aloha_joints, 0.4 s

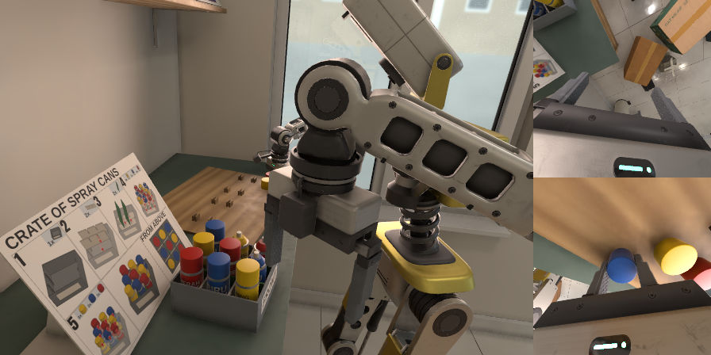R joints 100 104 -125 120 -105 69 -2, 256 -445 26, 0 0 -100, 36 -93 0, 43. L joints 120 74 -96 100 -78 111 -118, 386 395 308, 0 0 -100, -57 82 0, 110. Torso joints 469. Base. Camera 496 709 566, -15 -91 -38, -99 14 6
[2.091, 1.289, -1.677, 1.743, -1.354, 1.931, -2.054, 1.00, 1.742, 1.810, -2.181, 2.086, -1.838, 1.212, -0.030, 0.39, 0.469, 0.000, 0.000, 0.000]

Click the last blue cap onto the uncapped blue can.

[2.091, 1.289, -1.678, 1.742, -1.354, 1.931, -2.055, 1.00, 1.755, 1.833, -2.096, 2.140, -1.804, 1.310, -0.018, 0.30, 0.469, 0.000, 0.000, 0.000]
